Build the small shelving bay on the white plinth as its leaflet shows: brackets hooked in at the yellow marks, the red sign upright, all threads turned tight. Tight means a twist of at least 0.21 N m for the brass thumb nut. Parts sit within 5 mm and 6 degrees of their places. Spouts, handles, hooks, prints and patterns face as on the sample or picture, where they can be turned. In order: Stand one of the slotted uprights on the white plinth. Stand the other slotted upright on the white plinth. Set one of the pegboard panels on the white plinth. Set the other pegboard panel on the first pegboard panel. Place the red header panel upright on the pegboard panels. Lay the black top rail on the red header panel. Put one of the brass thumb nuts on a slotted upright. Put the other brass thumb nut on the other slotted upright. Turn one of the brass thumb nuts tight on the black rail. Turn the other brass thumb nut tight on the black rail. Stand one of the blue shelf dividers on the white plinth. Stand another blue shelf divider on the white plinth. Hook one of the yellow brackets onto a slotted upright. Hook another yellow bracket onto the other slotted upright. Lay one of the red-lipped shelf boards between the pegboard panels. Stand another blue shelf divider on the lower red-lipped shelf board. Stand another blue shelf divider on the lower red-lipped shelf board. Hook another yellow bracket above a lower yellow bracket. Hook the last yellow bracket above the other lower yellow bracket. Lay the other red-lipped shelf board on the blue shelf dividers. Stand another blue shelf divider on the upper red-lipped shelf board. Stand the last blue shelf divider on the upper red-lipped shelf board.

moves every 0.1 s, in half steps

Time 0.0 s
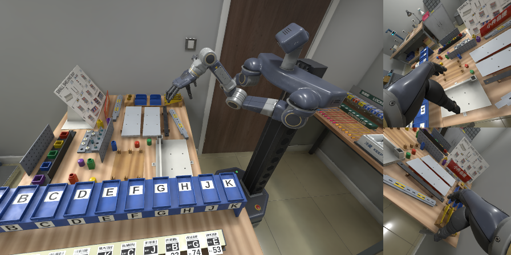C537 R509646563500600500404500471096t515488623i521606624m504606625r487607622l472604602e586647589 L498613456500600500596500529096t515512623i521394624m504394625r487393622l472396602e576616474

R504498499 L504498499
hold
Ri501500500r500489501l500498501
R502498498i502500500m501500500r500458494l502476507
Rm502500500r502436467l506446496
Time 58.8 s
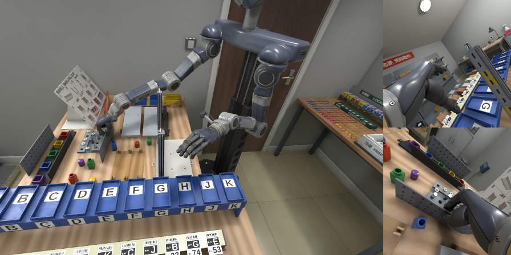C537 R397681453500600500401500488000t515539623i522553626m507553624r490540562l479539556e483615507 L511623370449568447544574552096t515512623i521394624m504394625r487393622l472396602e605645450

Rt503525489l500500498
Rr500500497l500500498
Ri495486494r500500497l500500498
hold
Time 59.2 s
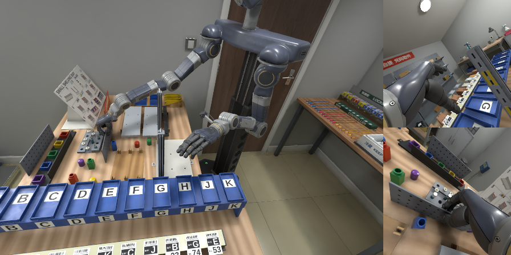C537 R397681453500600500401500488000t516539624i527550625m507553624r491540559l479540554e483615507 L511623370449568447544574552096t515512623i521394624m504394625r487393622l472396602e605645450

Rt503526488i494488495r500501498l502499502
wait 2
Rm498488494l501498502
Rl501498502
Rl501498502
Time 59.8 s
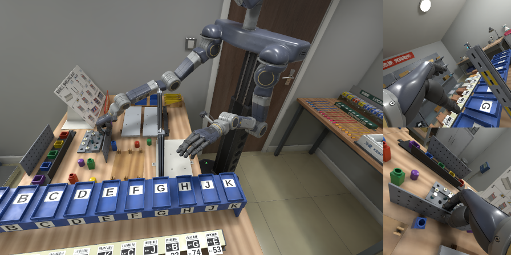C537 R397681453500600500401500488000t515539624i526551625m508553625r491541558l480536557e483615507 L511623370449568447544574552096t515512623i521394624m504394625r487393622l472396602e605645450

hold
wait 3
R502484502
R502468502
R502448502
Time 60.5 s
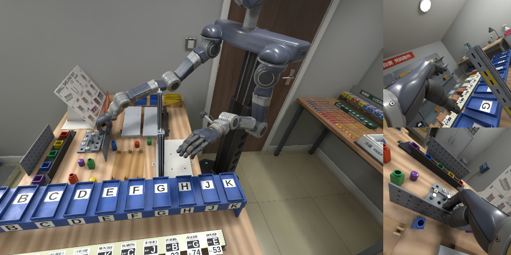C537 R397678453500600500401500488000t515539624i526551625m508553625r491541558l480536558e483616508 L510623370449568447544574552096t515512623i521394624m504394625r487393622l472396602e605645450

R504430502
R504418502
R508412503500500502500
R519408508495500506500 L504498502
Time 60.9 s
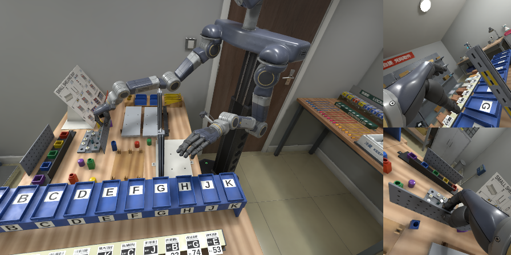C537 R397661454499600499401499488000t515539624i526551625m508553625r491541558l480536558e483617510 L511623370449568447544574552096t515512623i521394624m504394625r487393622l472396602e605645450

R535406514493500511500
R542402517493500513500e515530530 L506498501
R545400515492500515500 L506498501
R543400511490500515500 L506498501
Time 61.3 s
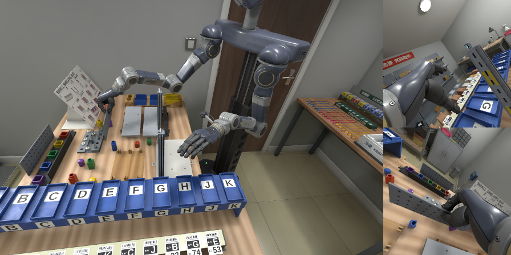C537 R405641456489599493401489489000t515539624i526551625m508553625r491541558l480536558e487624516 L511623370449568447544574552096t515512623i521394624m504394625r487393622l472396602e605645450

R544400505490500515500
R547402493492500515500 L506500499
R552408479495502512500 L506500499
R560418466497502506500 L506498499
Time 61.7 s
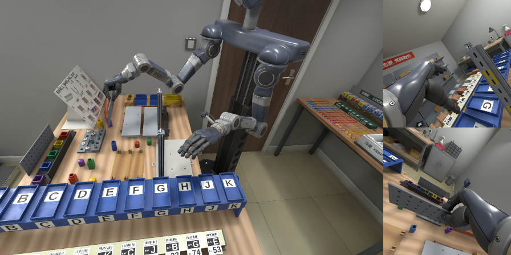C537 R415620455479597488403478490000t515539624i526551625m508553625r491541558l480536558e488624515 L512623369449568447544574552096t515512623i521394624m504394625r487393622l472396602e606645450

R567428457 L506498499
R574438452502502498500 L506500501
R580442452503504494500 L506500501
R583446455503504492500
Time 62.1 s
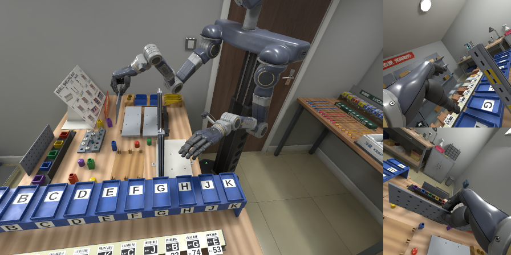C537 R430606445480597489403479492000t515539624i526551625m508553625r491541558l480536558e487618504 L512623368449568447544574552096t515512623i521394624m504394625r487393622l472396602e606645450

R583448457505502492500 L504498502
R583450459505502490500e504452444 L504498502
R583452461505502490500e508450445
R572454467505502492500e529462439 L504500502
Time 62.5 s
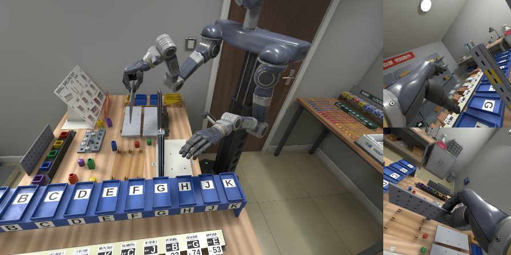C537 R448596435486599492401485493000t515539624i526551625m508553625r491541558l480536558e488608492 L513623368449568447544574552096t515512623i521394624m504394625r487393622l472396602e606644450

R561460474503502494500e573482423 L504500502
R559466476503502494500e603488419
R569462473505502494500e615474420 L504498502
R580456470505502492500e619454426
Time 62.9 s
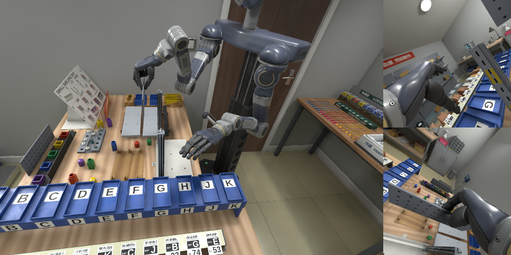C537 R462588429490599495401490495000t515539624i526551625m508553625r491541558l480536558e508603475 L513623368449568447544574552096t515512623i521394624m504394625r487393622l472396602e607645450

R580460470505502492500e607450443 L504498502
R569468475505502494500e586456463
R546488485e562474481
R525508493502500498500e543496495
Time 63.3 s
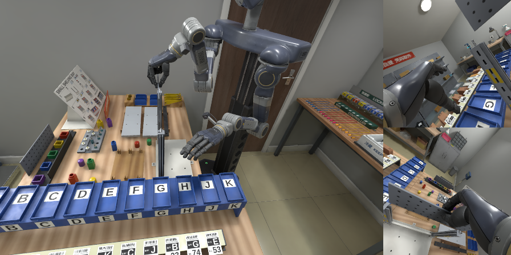C537 R477582423495600498400495495000t515539624i526551625m508553625r491541558l480536558e527595466 L514623368449568447544574552096t515512623i521394624m504394625r487393622l472396602e607644450

R510522499e530510501
R504524502e520512502
R502514504
hold
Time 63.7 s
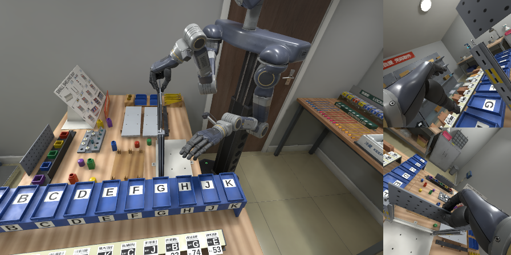C537 R478587423495600499400495495000t515539624i526551625m508553625r491541558l480536558e532597467 L513623368449568447544574552096t515512623i521394624m504394625r487393622l472396602e607644450

hold
hold
hold
hold
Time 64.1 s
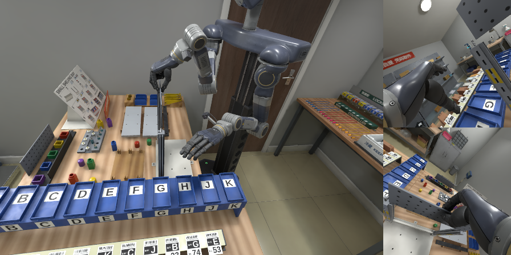C537 R478587423495600499400495495000t515539624i526551625m508553625r491541558l480536558e532597467 L513623368449568447544574552096t515512623i521394624m504394625r487393622l472396602e607644450

L499498508
hold
hold
R502502504500500502500
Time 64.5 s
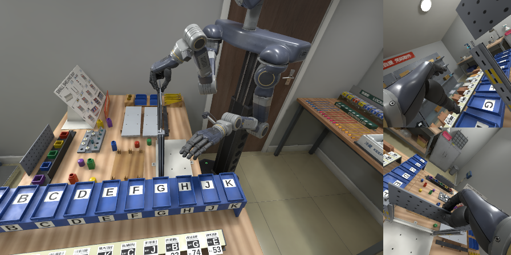C537 R478587423495600499400495495000t515539624i526551625m508553625r491541558l480536558e532597467 L513623368449568447544574552096t515512623i521394624m504394625r487393622l472396602e607644450

R502508504500502504500e514506501
R502512502502502504500e520506502
R502514502e518508504
R502516504500500502500e516510504
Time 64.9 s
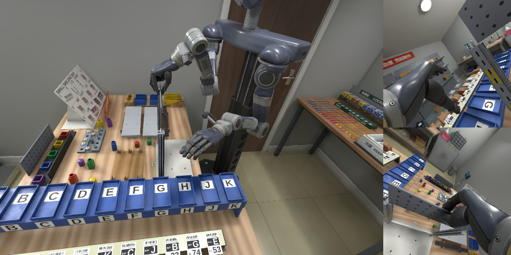C537 R478590423493600500400493496000t515539624i526551625m508553625r491541558l480536558e536599467 L513623368449568447544574552096t515512623i521394624m504394625r487393622l472396602e607644450

R500516504e514510503
R500516504e514508503
R502514504e514506503
R502510504
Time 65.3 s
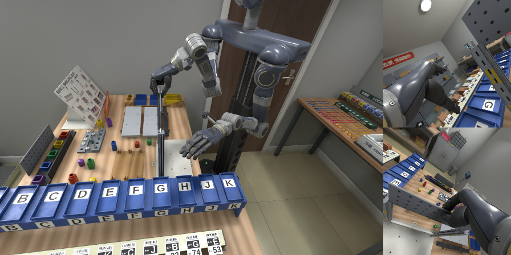C537 R478594423493600499400493496000t515539624i526551625m508553625r491541558l480536558e539601468 L513623368449568447544574552096t515512623i521394624m504394625r487393622l472396602e607645450

hold
hold
R502496504
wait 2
R502518504e513508505
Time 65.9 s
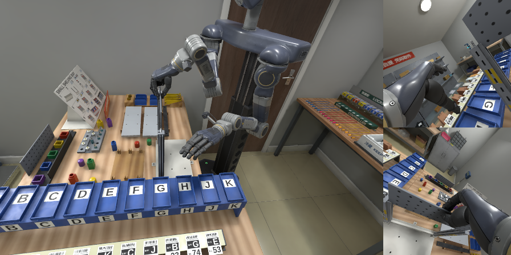C537 R478594423492600499400492496000t515539624i526551625m508553625r491541558l480536558e539601469 L513623368449568447544574552096t515512623i521394624m504394625r487393622l472396602e607645450

R502540504e525518511
R502560504e520532518
R500570502e511544525
R500576504e507546529
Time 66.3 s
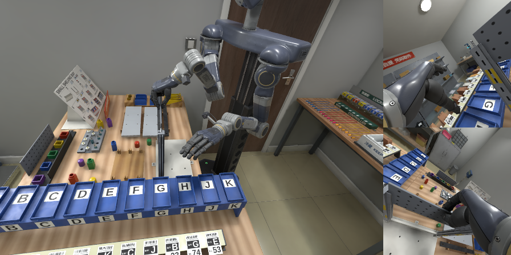C537 R478609423492600499400492496000t515539624i526551625m508553625r491541558l480536558e543608473 L513623368449568447544574552096t515512623i521394624m504394625r487393622l472396602e607644450

R500578504
R502578504
R502578504
R502576502
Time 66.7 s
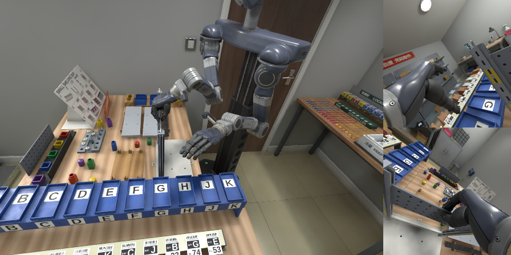C537 R478626423492600499400492496000t515539624i526551625m508553625r491541558l480536558e544618480 L513623368449568447544574552096t515512623i521394624m504394625r487393622l472396602e607644450

R502576502
R502576504
R500576504
R502576502
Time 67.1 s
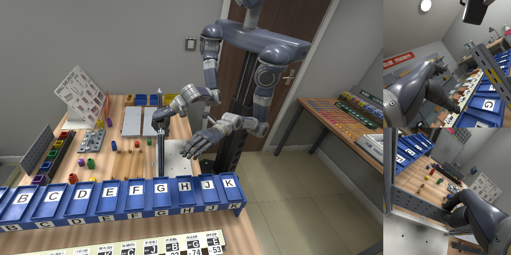C537 R478644423493600500400493496000t515539624i526551625m508553625r491541558l480536558e544625487 L513623368449568447544574552096t515512623i521394624m504394625r487393622l472396602e607644450

R502576504
R502574504
R500568504
R500552502
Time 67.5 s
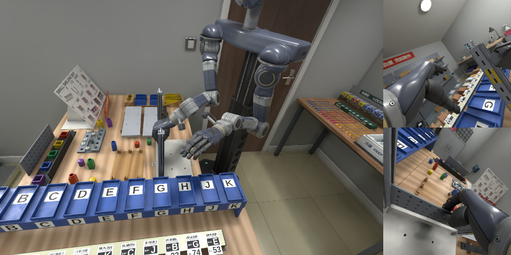C537 R478660423492600500400492496000t515539624i526551625m508553625r491541558l480536558e544630492 L513623368449568447544574552096t515512623i521394624m504394625r487393622l472396602e607644450

R502534502
R502522502
R502516504
R500508504
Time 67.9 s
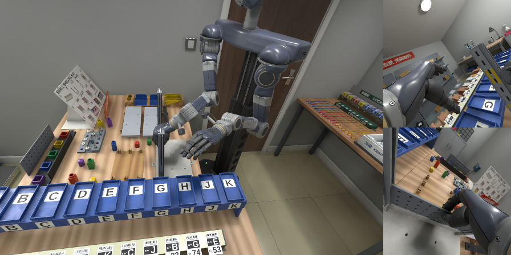C537 R478665423492600499400492496000t515539624i526551625m508553625r491541558l480536558e543631494 L513623368449568447544574552096t515512623i521394624m504394625r487393622l472396602e607644450

hold
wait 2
Rt502513495i498494498m499494497l500499501
R502502502t501500500i500499500m500499500l500500501
Rt500498500i500502500m500501500l500501500
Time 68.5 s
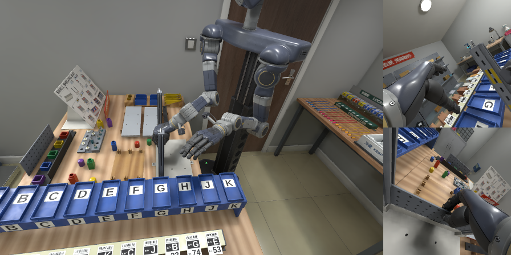C537 R478665423492600499400492496000t516537624i526551626m508554625r491541558l480536558e543631494 L513623368449568447544574552096t515512623i521394624m504394625r487393622l472396602e607644450

Rt500498500i500503500m500503500l500501499
Rt500497500i500504500m500504500
Rt500493500i501511500m500509500r500500502l500500501
Rt500492500i499511500m499508500l500501501
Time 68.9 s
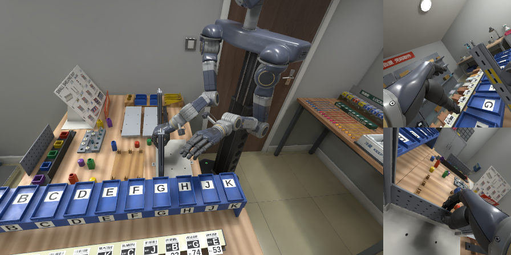C537 R478665423493600499400493496012t515532624i526559626m508560625r491541559l479537558e543632494 L513623368449568447544574552096t515512623i521394624m504394625r487393622l472396602e607644450

Rt500496500i498508500r500499506l500502502
hold
Rr499499504
Rr499500502
Rr500500502l500501500
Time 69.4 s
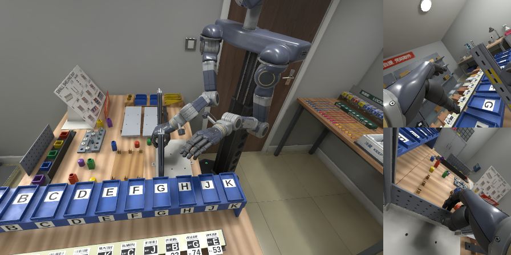C537 R478665423492600499400492496019t515530624i524564626m507564625r490540564l479538560e543632494 L513623368449568447544574552096t515512623i521394624m504394625r487393622l472396602e607644450

R500490504r500500502
R500476504
R500462502
R502452502
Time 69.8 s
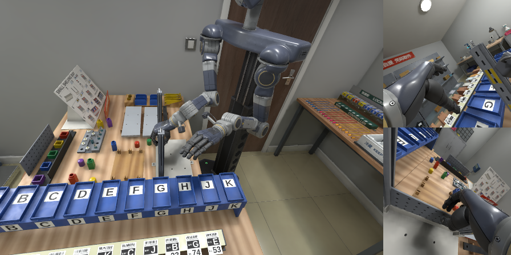C537 R478661423493600499400493496019t515530624i524564626m507564625r490540566l479539560e543631493 L513623368449568447544574552096t515512623i521394624m504394625r487393622l472396602e607644450

R502452502
R502460502
R500472502
hold
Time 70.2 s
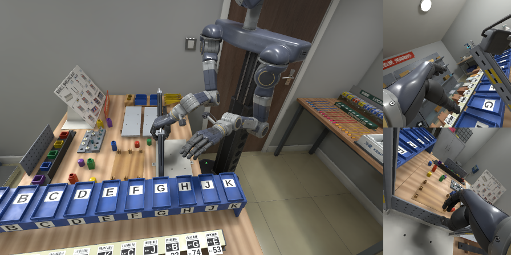C537 R478652423492600499400492496019t515530624i524564626m507564625r490540566l479539560e543629491 L513623368449568447544574552096t515512623i521394624m504394625r487393622l472396602e607644450

hold
hold
hold
Rt500495500i499504500m499504500
Rt500487500i499513500m499513500
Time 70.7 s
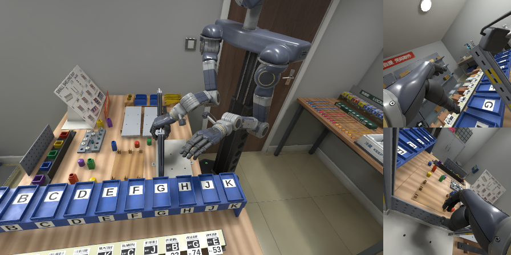C537 R478652423492600499400492496024t515527624i524566626m506566625r490540566l479539560e543629491 L513623368449568447544574552096t515512623i521394624m504394625r487393622l472396602e607644450

Rt500479500i500520500m500521500
Rt500475500i500525499m500524500
Rt500475500i500526500m500526500
Rt500480500i500521499m500522500
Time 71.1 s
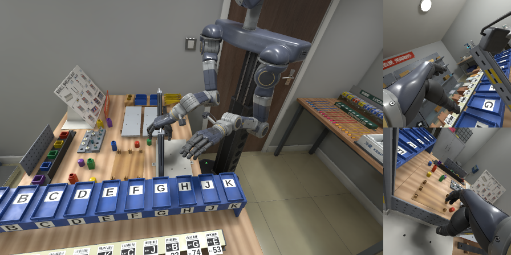C537 R478652423492600499400492496084t515498625i524598626m506596626r490540566l479539560e543629491 L513623368449568447544574552096t515512623i521394624m504394625r487393622l472396602e607644450

Rt500486499
Ri500505499
Rt500497499
R498496504t500507501i500496501m500496500
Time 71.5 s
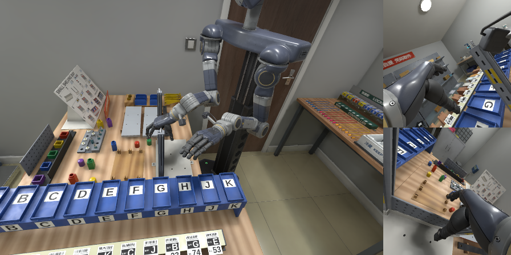C537 R478652423492600499400492496096t515489623i524604625m506606625r490540566l479539560e543629491 L513623368449568447544574552096t515512623i521394624m504394625r487393622l472396602e607644450

R487486509t500516501i500488501m500488500 L502498504
R470472515502502498500 L504498504
R449456523502502496500t500511500i500493499m500489500 L506498505
R433442529502502496500t500512500i500493499m500488500 L508498505498500502500
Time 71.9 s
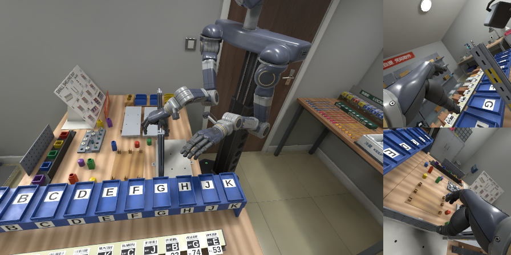C537 R470645426494600501400494497072t515505624i524592626m506592625r490540566l479539560e541627488 L514623369448567447543574552096t515512623i521394624m504394625r487393622l472396602e608644449

R422436532503502494500t500514500i500490500m500488500 L508498503
R420436534503504494500t500513500i500489500m500488500e460460460 L506498503
R418438537501504494500t500510500i500489500m500488500e456458461 L506500503
R416440537501502494500t500509500i500489500m500488500 L506500503
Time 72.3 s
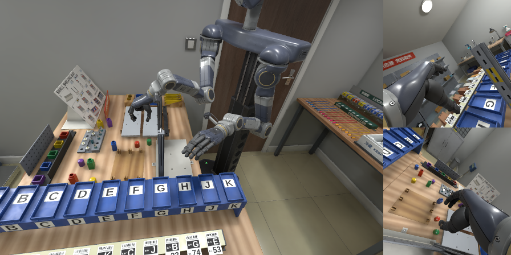C537 R452631433499600502400499499042t515520625i524578626m506576626r490540566l479539560e532619480 L515623368448567447543574551096t515512623i521394624m504394625r487393622l472396602e611644448

R413442539503502494500t500509500i500488500m500487500 L506500503
R411446539502504496500t500508500i500488500m500494500 L508500503
R411450539502504496500t500503500i500493500m500494500 L508500503
R409452541503502494500t500501499i500498499m500498499 L508500503
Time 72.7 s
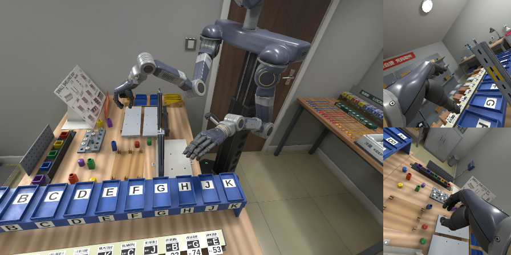C537 R433620441504600505400504502023t515528625i524566626m506566626r490540566l479539560e517608475 L516623368448567447543574551096t515512623i521394624m504394625r487393622l472396602e613643448

R407456542503502494500t500509497i499495498m500493498r500501498l500500499 L506500505
R407460542501504494500t500503499i500497499m500498499r500501500l500499500 L506500505
R407464542501504494500t500508498i500494499m500496499r500500498l500500499 L508498503
R405468542503502494500t501511497i500493499m500495498r500500497l501500497 L508498503
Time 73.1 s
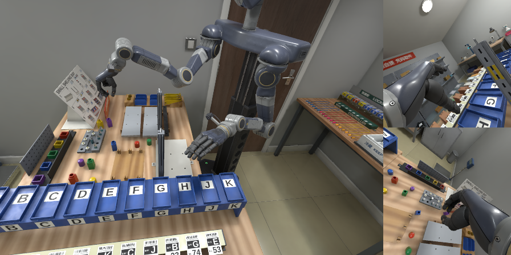C537 R412612450509599506401509504012t515535623i523561624m506562624r490540565l479539559e499595476 L518623368448567447543574551096t515512623i521394624m504394625r487393622l472396602e615643448

R409474543502502496500t501512497 L508500503
R415478539500504496500t499493502i500505501m500503501r500500502l500500501 L506500503
R434484531500502496500t499488504m500506503r500500502l500500502 L506500503
R457490522r500500502
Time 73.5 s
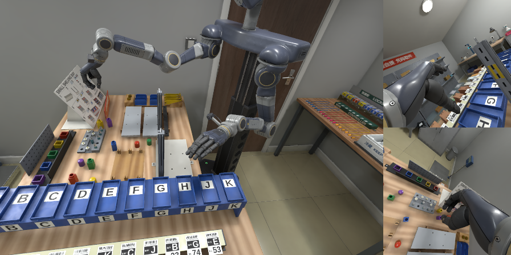C537 R395608457514599508401513506016t515532624i523563625m506563625r490540565l479539559e483579484 L518623368448567447543574551096t515512623i521394624m504394625r487393622l472396602e616642447

R483496510m500502501r500500502l500500501
hold
R504498500r500500501
R502500500500502500500
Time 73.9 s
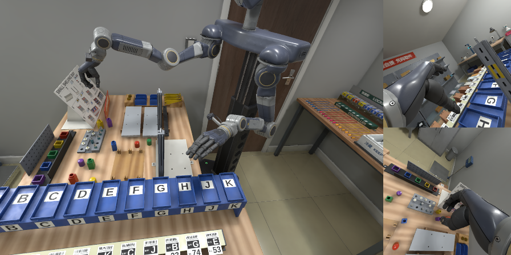C537 R394608457513599508401513506020t515530625i523564625m506564625r490540566l478539559e480577486 L519623368448567447543574551096t515512623i521394624m504394625r487393622l472396602e616642447

R502500502
hold
hold
B505498504
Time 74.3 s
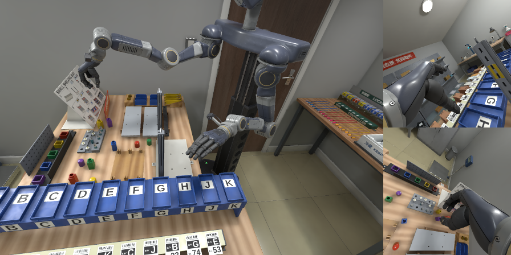C537 R394608457513599508401513506020t515529625i523564625m506564625r490540566l478539559e480577486 L518623368448567447543574551096t515512623i521394624m504394625r487393622l472396602e616642447

B514495510
L500500500 B525492517
B534489523
B541487528
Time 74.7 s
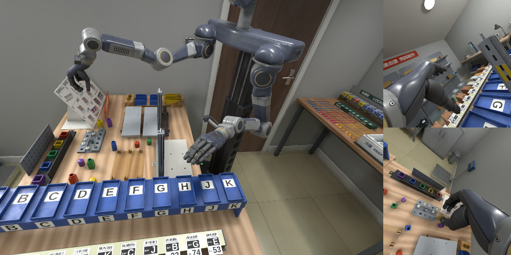C537 R385607443513599508401513501020t515529625i523564625m506564625r490540566l478539559e471576479 L515623361451567444540574553096t515512623i521394624m504394625r487393622l472396602e609642446

B546485532
B550484534
B551484535
R505496503 B550485535
